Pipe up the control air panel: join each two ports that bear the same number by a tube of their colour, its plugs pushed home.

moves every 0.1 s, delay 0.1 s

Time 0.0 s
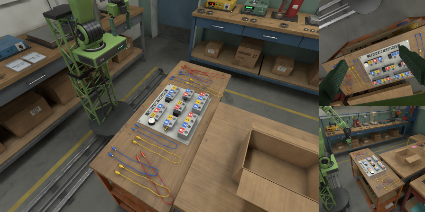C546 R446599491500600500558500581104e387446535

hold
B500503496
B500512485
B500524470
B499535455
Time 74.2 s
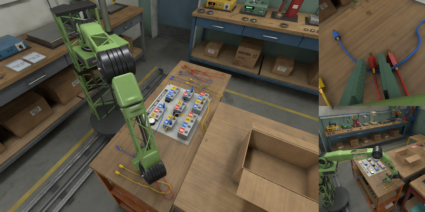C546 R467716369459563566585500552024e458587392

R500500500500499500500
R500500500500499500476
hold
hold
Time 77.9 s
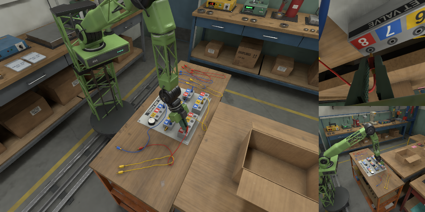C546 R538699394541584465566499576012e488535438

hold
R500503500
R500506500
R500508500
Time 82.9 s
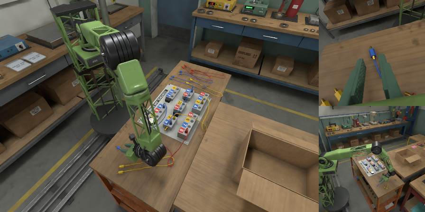C546 R446708372427554541549500587026e463575397

hold
R490502505500497499500
R479505511500494499500
R478511512499493500500
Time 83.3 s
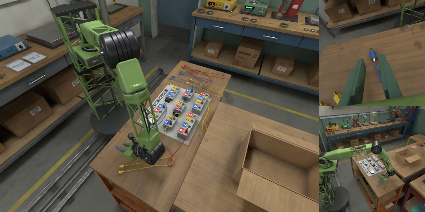C546 R443709373426555539546500589026e462574398

R483517509499494500500
R490517505
R495514502
R499509501
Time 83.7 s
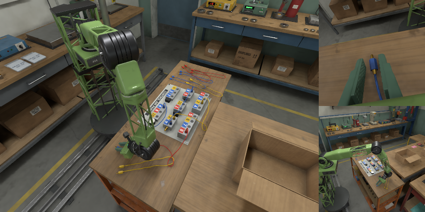C546 R437715377423555533540500592026e462574397

R500503500
hold
R500500500500500500474
hold
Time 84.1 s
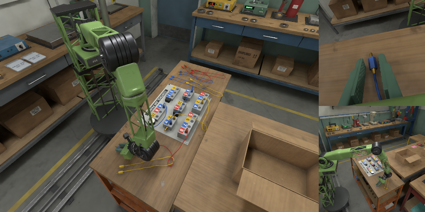C546 R437717377423555533540500592026e462576396

hold
hold
hold
hold
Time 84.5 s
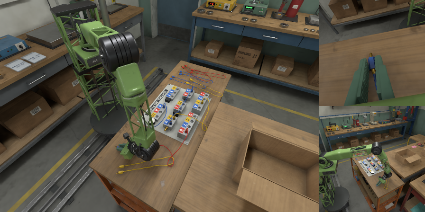C546 R437717377423555533540500592013e462576396

hold
hold
R502484501500500499500
R504467502499500498500
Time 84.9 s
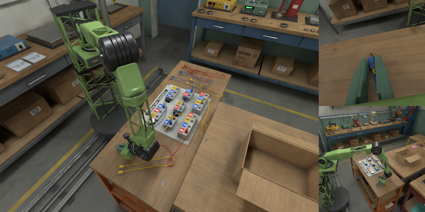C546 R437716377423555533540500592013e462576396

R508458503494501493500
R513458504491502488500
R521458508489502485500
R529460512488500484500
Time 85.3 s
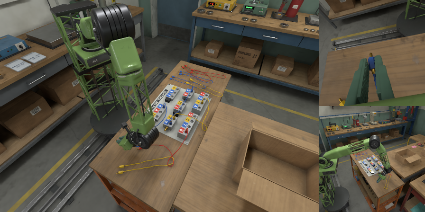C546 R441698379432567528542504591013e459555403

R540468518488499483500
R548478523489498483500
R552486524491498484500
R554492525492498484500
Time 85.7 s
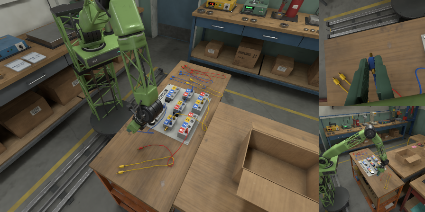C546 R459686387451586514541509591013e461530418

R555495526492497484500
R556496527492497484500
R556497527492498484500
R555499527493498483500
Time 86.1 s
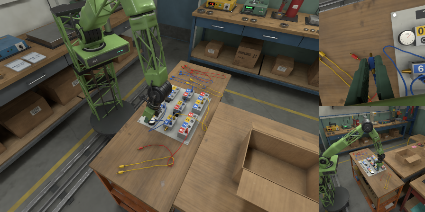C546 R483684399472596501540510591013e468519433

R556500527494498483500
R556501528494498484500
R556501528494498484500
R556501528494499483500
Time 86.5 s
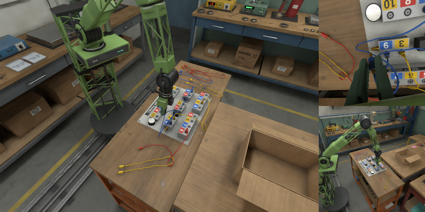C546 R507683412495600492539509591013e476514446

R556502527495499483500
R556503528496499483500
R556504528496499484500
R556506529496499484500
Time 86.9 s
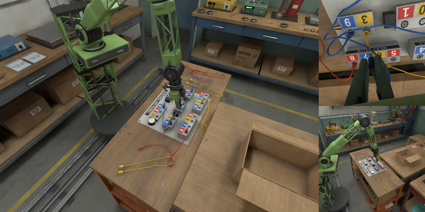C546 R531684424520597485540506591013e486513457

R555510529496499484500
R554513528496499484500
R550517526497499485500
R544523523498500487500
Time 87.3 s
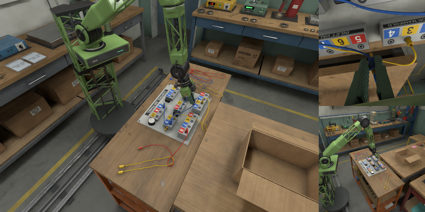C546 R554687437542589480540502592013e498519466

R532527516499500492500
R518529510
R507520504500500499500
R502509501
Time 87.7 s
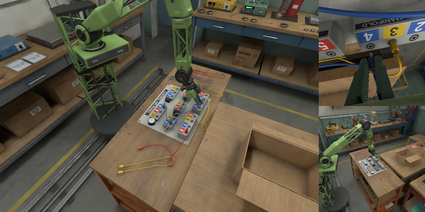C546 R565698444550584479540499592013e509531470

hold
R500501500
hold
hold
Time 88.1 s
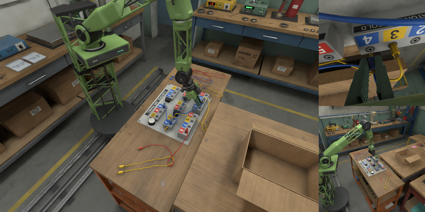C546 R566699444550584479540499592013e510534470

R499503500
R499506501
R500508501
R500509500499500500500
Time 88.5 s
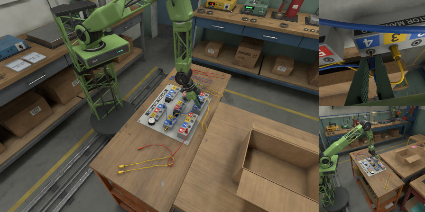C546 R565701444550584479540499592013e511535469

R500510499
R500513500
R501517500
R501518500
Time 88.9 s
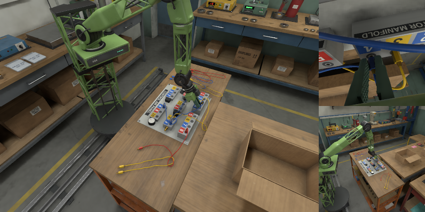C546 R565703444552583478540500592013e512537469

hold
R500516500
R500508500
R500501500
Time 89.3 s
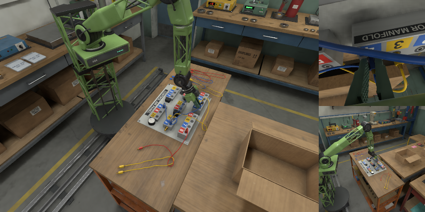C546 R565704444552582477540500592013e513539469

R500499500
hold
hold
R500499500500499500513
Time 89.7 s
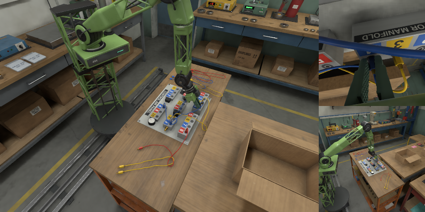C546 R565704444550584478540500592013e512538469

hold
R500499500500500500500
hold
hold
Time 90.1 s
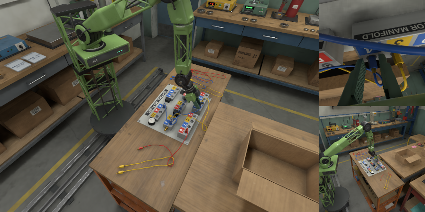C546 R565704444550584479540500592026e512538469

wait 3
R493489502
R486477503500499502500
R479466502500495506500
R475462497500491511500
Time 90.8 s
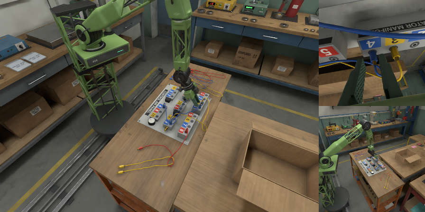C546 R561697445549585479538501592026e510533470

R470461486500490515500
R465464476499490517500
R461476468499491518500
R458486464499492518500
